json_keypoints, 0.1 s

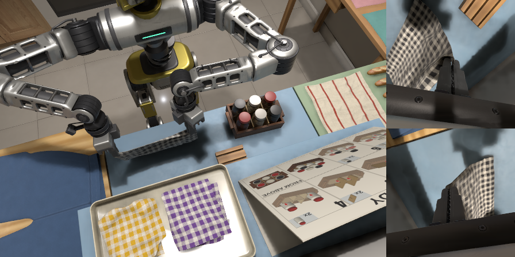R 387 -230 1059, 29 0 -96, -96 0 -29, 2. L 387 33 1060, 29 0 -96, 87 42 26, 2. Base. Camera 713 -22 1849, -38 7 -92, 28 96 -4
{"right": {"points": [352.3, -229.4, 1173.6, 397.6, -229.5, 1062.0, 376.6, -229.6, 1055.6]}, "left": {"points": [352.6, 33.3, 1175.2, 396.9, 37.8, 1063.2, 378.0, 28.6, 1057.5]}, "base": [0.0, 0.0, 0.000]}

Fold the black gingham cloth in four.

{"right": {"points": [364.3, -229.1, 1162.3, 409.7, -229.3, 1050.8, 390.5, -229.4, 1044.8]}, "left": {"points": [364.1, 33.5, 1163.7, 410.0, 38.1, 1052.3, 390.7, 28.8, 1046.2]}}
